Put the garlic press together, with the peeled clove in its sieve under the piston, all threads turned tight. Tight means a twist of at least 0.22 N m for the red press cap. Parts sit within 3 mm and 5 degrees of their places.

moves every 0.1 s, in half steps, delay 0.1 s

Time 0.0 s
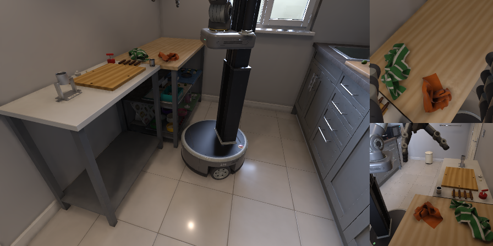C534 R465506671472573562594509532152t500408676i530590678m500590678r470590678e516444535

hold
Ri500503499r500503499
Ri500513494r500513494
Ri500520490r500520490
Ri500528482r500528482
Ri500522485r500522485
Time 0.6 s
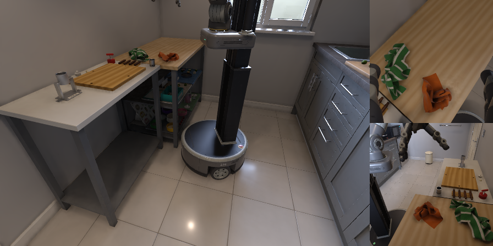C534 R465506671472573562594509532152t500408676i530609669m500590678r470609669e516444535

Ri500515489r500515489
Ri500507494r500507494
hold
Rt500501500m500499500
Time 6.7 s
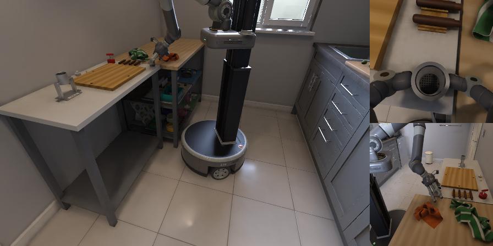C534 R437605615435575513518498598042t500464658i530624657m500529660r470624657e477469555

Rt500499501m500498499
Rt500501500i500497503m500496498r500497503
Rt500503499i500493506m500493496r500493506
R500498500
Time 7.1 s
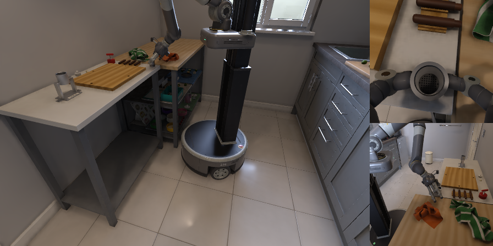C534 R437605615435575513518498598039t500464658i530622659m500527660r470622659e477469555

R500478500t500504498i500492506m500493498r500492506
R500456500i500492506r500492506
R502444500i500492506r500492506
R500440498t500504498i500492505r500492505
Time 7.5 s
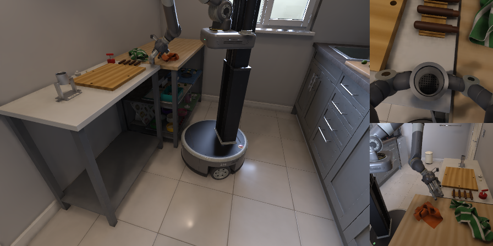C534 R438597615435575513518498598038t500465658i530613667m500526660r470613667e482460556

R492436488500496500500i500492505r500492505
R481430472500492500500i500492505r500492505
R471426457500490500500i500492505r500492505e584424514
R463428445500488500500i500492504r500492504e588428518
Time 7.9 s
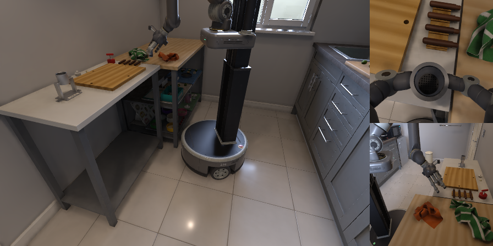C534 R434582609434575510513498599038t500465658i530603673m500526660r470603673e498444558

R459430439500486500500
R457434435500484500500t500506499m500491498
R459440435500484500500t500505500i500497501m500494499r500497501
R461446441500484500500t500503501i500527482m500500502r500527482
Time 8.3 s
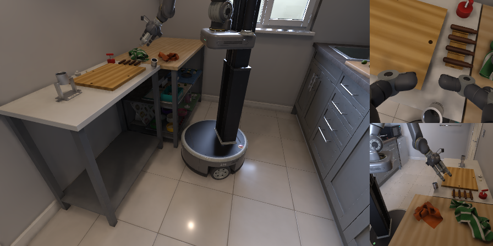C534 R425567595434575503502498600025t500470657i530597675m500518658r470597675e515433563

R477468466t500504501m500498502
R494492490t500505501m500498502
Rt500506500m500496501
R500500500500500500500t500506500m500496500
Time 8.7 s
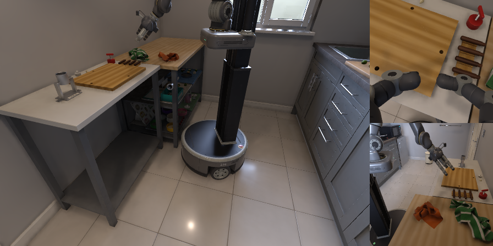C534 R422563590434575500498498600019t500474658i530624658m500516660r470624658e518431565

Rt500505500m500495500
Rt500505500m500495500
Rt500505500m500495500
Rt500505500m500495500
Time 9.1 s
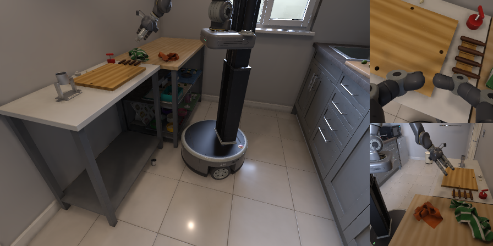C534 R422563590434575500498498600008t500480658i530624657m500511660r470624657e518430565

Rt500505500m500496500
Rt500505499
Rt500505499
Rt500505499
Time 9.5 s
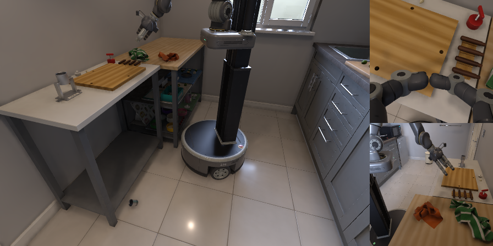C534 R422563590434575500498498600000t500485658i530624657m500507660r470624657e518430565

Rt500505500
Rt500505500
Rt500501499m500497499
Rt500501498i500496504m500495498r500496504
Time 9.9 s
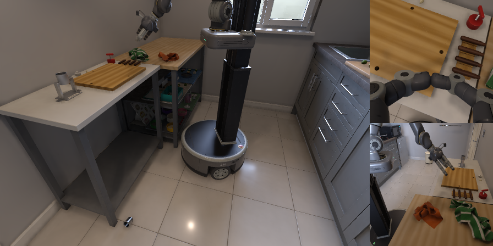C534 R422563590434575500498498600000t500488659i530624657m500508661r470624657e518430565

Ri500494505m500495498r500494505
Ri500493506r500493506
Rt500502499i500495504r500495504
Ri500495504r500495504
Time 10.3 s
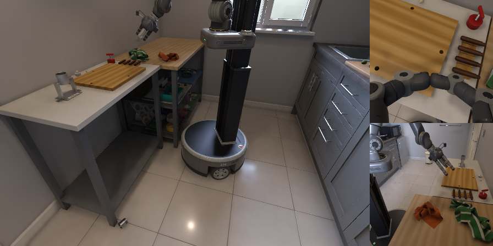C534 R422563590434575500498498600000t500487658i530618663m500507660r470618663e518430565

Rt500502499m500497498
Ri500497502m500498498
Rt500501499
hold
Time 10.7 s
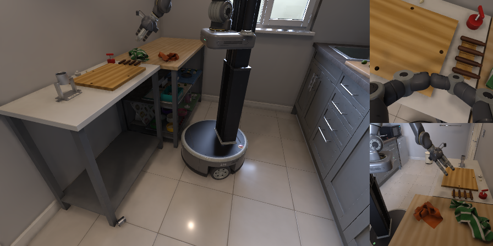C534 R422563590434575500498498600000t500487658i530613666m500507660r470614666e518430565

Rt500499501m500499501
Rt500488511i500502498m500509508r500502498
Rt500460522i500506495m500542522r500506495
Rt500434519i500510492m500562520r500509492
Rt500435509i500510492m500569510r500509493
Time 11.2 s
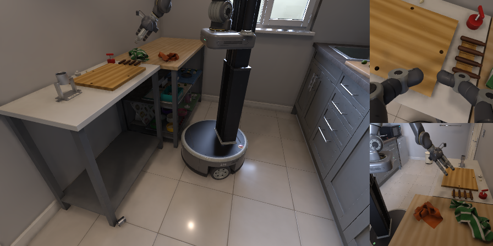C534 R422563590434575500498498600063t500456678i530619662m500542681r470619662e518430565

Rt500453498i500506495m500549497
hold
Rt500489496
Rt500494498
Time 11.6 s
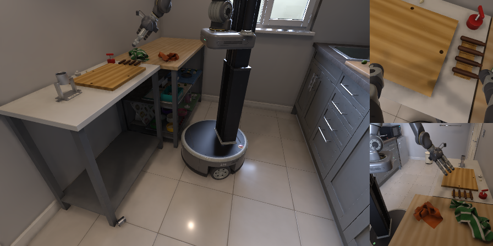C534 R422563590434575500498498600152t500410677i530624657m500590678r470625657e518430565

R500500498500498498500t500504499m500494500
R502500492500490494500t500511499m500488500
R508502480502482488500m500488500
R519506454502478484500t500509499m500490499
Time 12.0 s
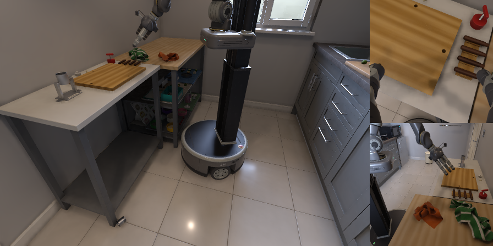C534 R422563588438578496490498599138t500418676i530624657m500579679r470625657e519429569

R526510429502476484500t500508500m500489500
R532514413504478486500t500508500m500489500
R534518407504482488500t500507500m500488500
R536520403502484490500t500507500m500489500
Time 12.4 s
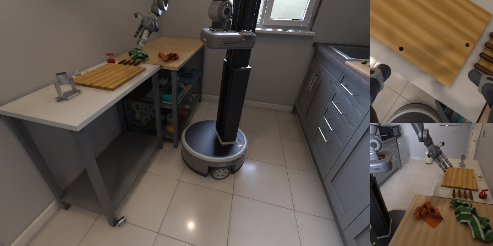C534 R429566570448584489474497597117t500426676i530624657m500566678r470625657e523428570

R536520403502484492500t500507500m500489500
R536522405502488492500t500507500m500488500
R538526405502490492500t500508500m500488500
R536526405502490494500t500509500m500489500
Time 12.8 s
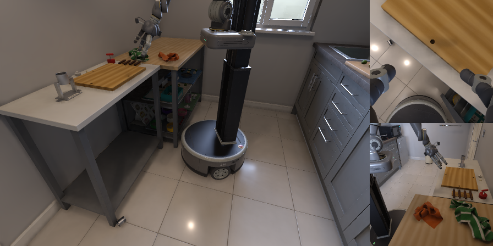C534 R438571548454588486465497594095t500434676i530624657m500552678r470625657e524428565

R536528405502490496500t500510500m500495500
R536530407500492496500t500510500m500497500
R536530407500494496500t500509500
R534532409500496498500t500509500
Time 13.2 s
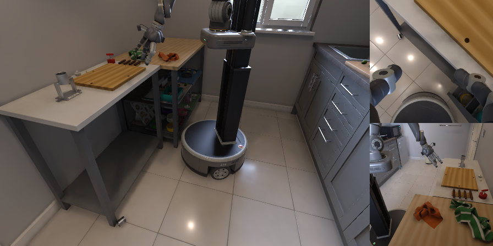C534 R446578527458589484459497591079t500444676i530624657m500547678r470625657e525432551

R534536409500496500500t500498500m500498500
R534538407500496500500t500501499i500498502m500493499r500498501
R534542411t500504499i500501500m500499500r500500499
R532546415500500502500t500504499r500501499
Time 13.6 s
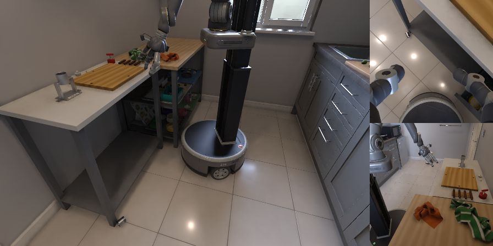C534 R453587506459590484457497590072t500447676i530624657m500543678r470623658e531440532

R532554417500502502500t500505500
R530562421498506504500
R526568431496508506500e564584403
R523574445496512510500e572598406
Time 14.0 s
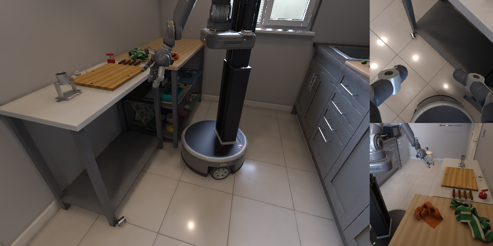C534 R460601489456588485461497592070t500451676i530624658m500545678r470625656e541455511

R517574462496512510500e574602416
R508558480496510508500e565590437
R502538494496508506500
R502516500498504504500
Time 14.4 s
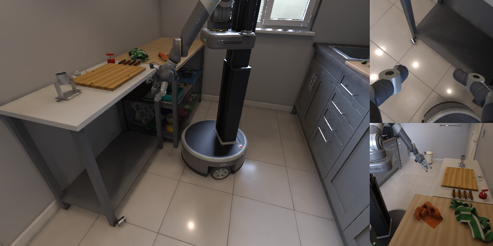C534 R462614483449585487469497595070t500452676i530624658m500545678r470625656e554474497

hold
hold
R498500502
hold
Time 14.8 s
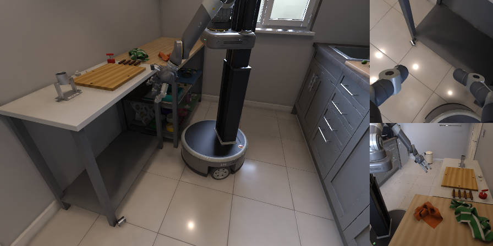C534 R462614483449585487470497595070t500452676i530624658m500545678r470625656e555475497

hold
B500500503
B499500510
B498500520
B496500528
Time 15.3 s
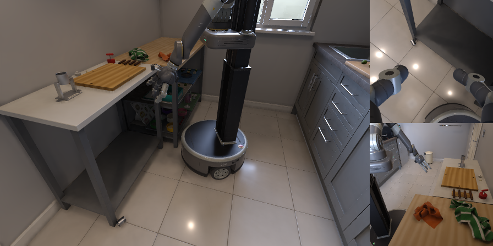C534 R464614481449585486468497595070t500452676i530624658m500545678r470625656e558475496

R504500498 B495500536
B495500543
B494500550
B493500557
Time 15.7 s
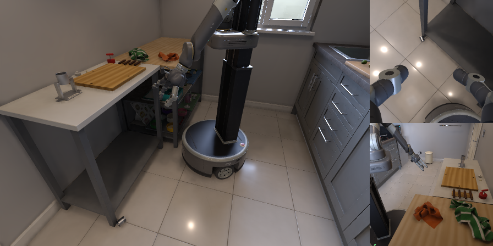C534 R480614470451585480457497590070t500452676i530624658m500545678r470625656e573475496

B493500563
R502498500 B492499568
B491499571
B491499574
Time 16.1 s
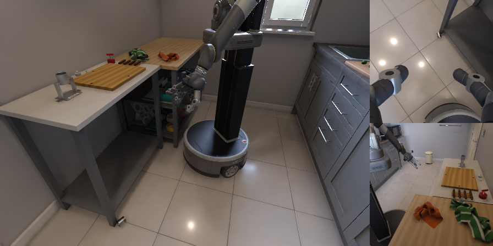C534 R509614455456585470439497579070t500452676i530624658m500545678r470625656e595475499

B491499577
R500500500 B491499579
B490499579
B490499579
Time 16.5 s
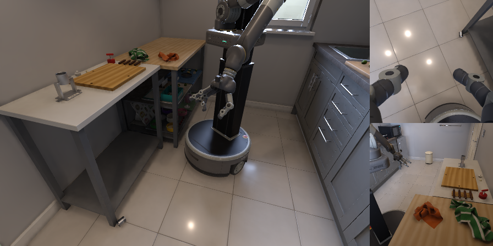C534 R546614445465585461422497563070t500452676i530624658m500545678r470625656e619475509

B491499577
B491499575
B491499572
B492499569
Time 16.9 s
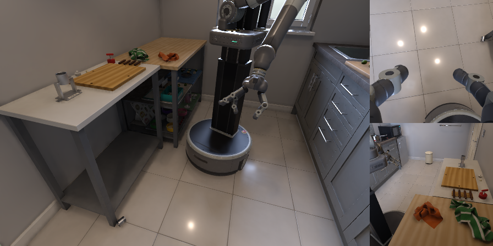C534 R585614444475585453409497542070t500452676i530624658m500545678r470625656e640475524

B493499564
B493499558
R497500500 B494499552
B495499545
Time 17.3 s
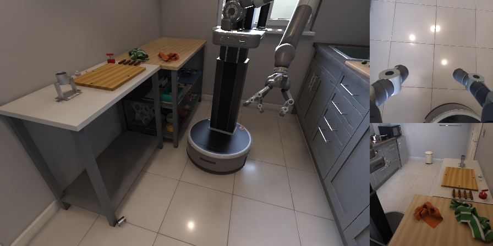C534 R615614451484585449403496524070t500452676i530624658m500545678r470625656e654475538

B495499538
B496500530
B498500522
R497500499 B499500514
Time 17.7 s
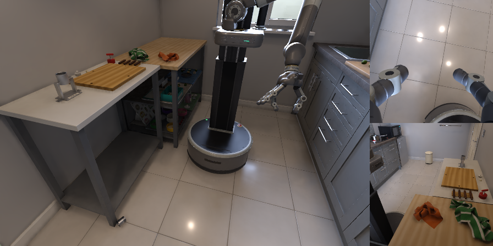C534 R632614457490585448401496513070t500452676i530624658m500545678r470625656e659475547

R496500497
B504500495
B511499485
B520499475
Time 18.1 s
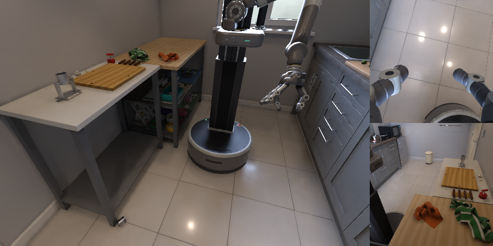C534 R632614456490585448401496513070t500452676i530624658m500545678r470625656e658475544

R496502496 B528499468
B534499460
R497500499 B540498451
B546497442
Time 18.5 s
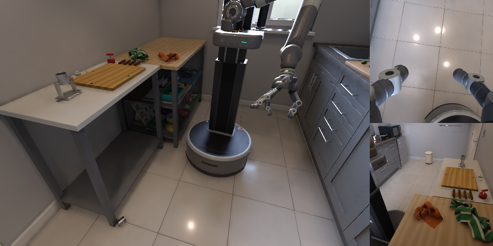C534 R610614439484585449403496524070t500452676i530624658m500545678r470625656e645475521

B551497436
B555497433
R498500501 B558496428
B559496423
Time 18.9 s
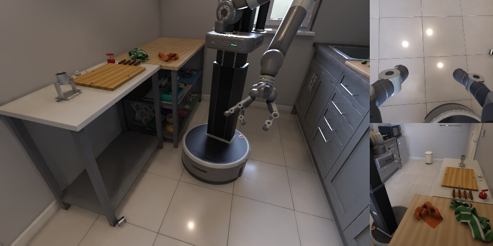C534 R567614415474585454410497544070t500452676i530624658m500545678r470625656e618475487

B560495423
B560495424
B558496428
B555496432
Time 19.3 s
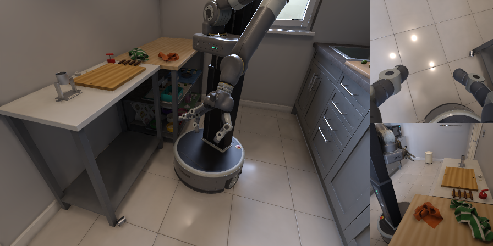C534 R512614400464585461423497564070t500452676i530624658m500545678r470625656e580475457

B551496434
B547496439
B542497448
B536498457
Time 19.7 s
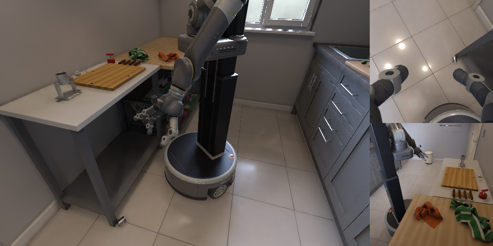C534 R465614397457585470438497579070t500452676i530624658m500545678r470625656e544475441

R504498501 B529498466
B522499475
B514499486
R504498499 B506499494
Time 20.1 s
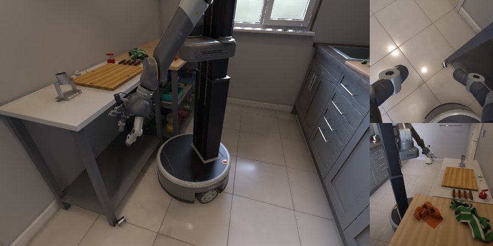C534 R441614400454585474447497584070t500452676i530624658m500545678r470625656e527475435

hold
hold
hold
hold
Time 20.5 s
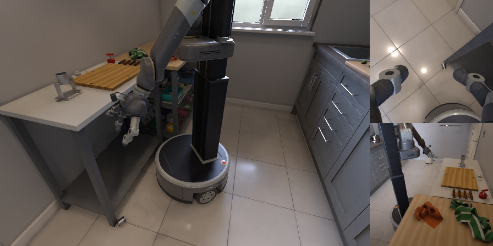C534 R441614399454585474447497585070t500452676i530624658m500545678r470625656e527475435

R500500500
hold
hold
B500500500
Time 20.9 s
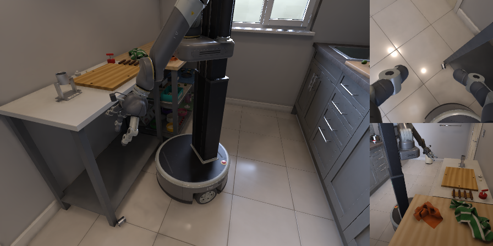C534 R440614400454585474447497585070t500452676i530624658m500545678r470625656e527475435

R500502500
R500508500e500508500
R500514500e500514500
R500520500e500520502
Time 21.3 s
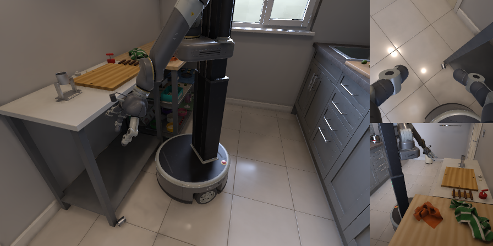C534 R440616400454585474447497585070t500452676i530624658m500545678r470625656e527477435

R500526500e500526502
R500532502e500532500
R500536502e500538498
R500544500e503544497
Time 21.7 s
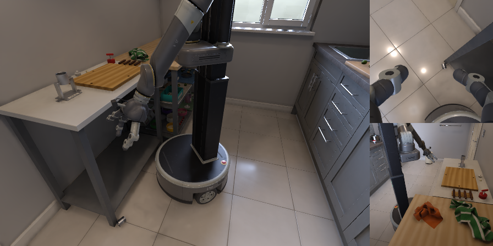C534 R440622400454585474447497585070t500452676i530624658m500545678r470625656e527484435

R500550500e503550495
R500542500e500544498
R500538500e500538500
R500536500e500538500
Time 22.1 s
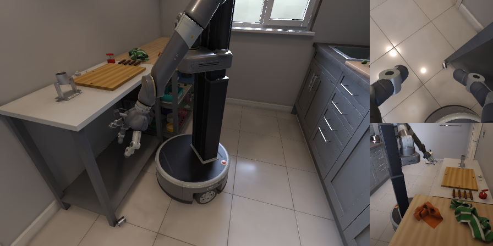C534 R440632399453585474447497585070t500452676i530624658m500545678r470625656e527494434

R500534500e500536502
R500538500e500538502
R500542502e500542500
R500542500e500542500
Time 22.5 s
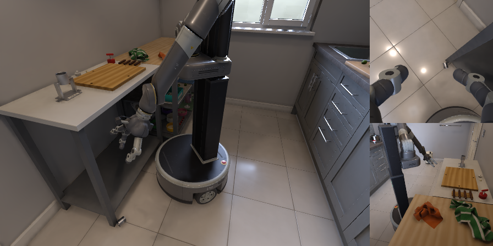C534 R440641400454585474447497585070t500452676i530624658m500545678r470625656e527503434

R500542500e500542500
R500542500e500542500
R500542500e500542500
R500540500e500540500
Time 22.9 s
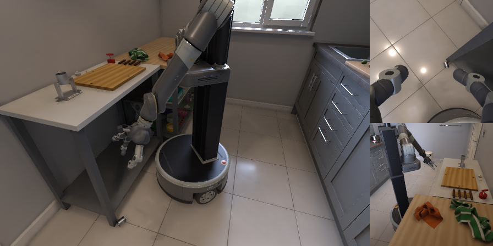C534 R440651400454585474447497585070t500452676i530624658m500545678r470625656e527513434

R500538500e500538500
R500536500e500538500
R500538500e500538500
R500538502e500538500
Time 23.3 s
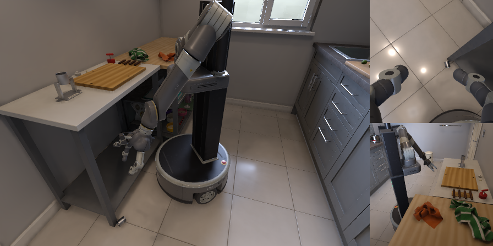C534 R440659399453585474447497585070t500452676i530624658m500545678r470625656e527522434

R500538502e500538500
R500536500e500538500
R500538500e500538500
R500538500e500538500
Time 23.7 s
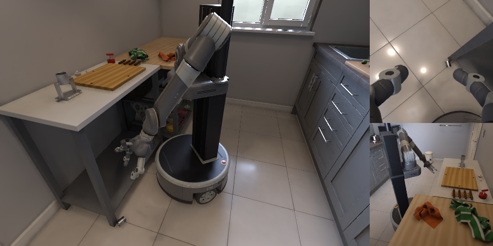C534 R440668400454585474447497585070t500452676i530624658m500545678r470625656e527530434

R500538500e500538500
R500536500e500536502
R500540500e500540500
R500540500e500540500
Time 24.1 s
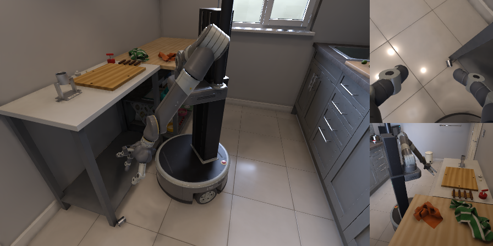C534 R440677400454585474447497585070t500452676i530624658m500545678r470625656e527539434

R500540500e500540500
R500540500e500540500
R500538500e500538500
R500538500e500538500
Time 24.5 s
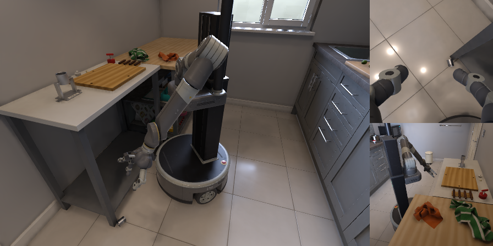C534 R440686399454585474447497585070t500452676i530624658m500545678r470625656e527548434

R500538502e500538500
R500538502e500538500
R500536500e500536500
R500536500e500536500
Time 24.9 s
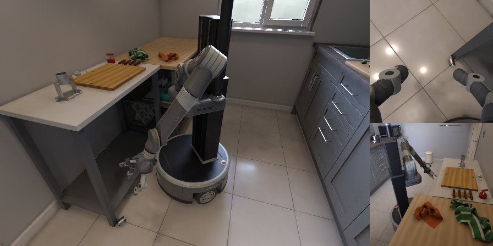C534 R440694400454585474447497585070t500452676i530624658m500545678r470625656e527557434

R500536500e500536500
R500536500e500538500
R500534500e500536502
R500538500e500538502
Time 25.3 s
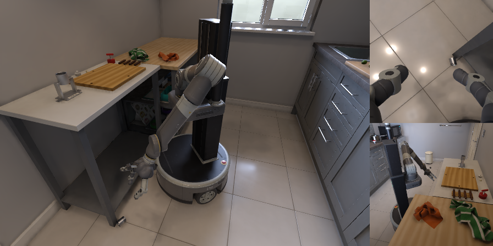C534 R440703400454585474447497585070t500452676i530624658m500545678r470625656e527565434

R500540500e500540502
R500536500e497536503
R500528500e497528505
R500522502e498522501
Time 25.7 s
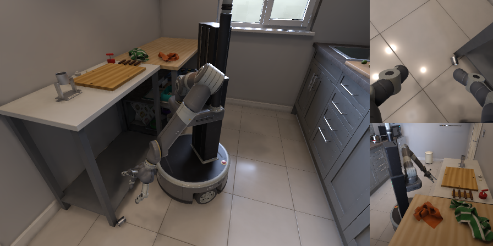C534 R440711399454585474447497585070t500452676i530624658m500545678r470625656e527573435

R500516502e500516500
R500512500e500512500
hold
hold
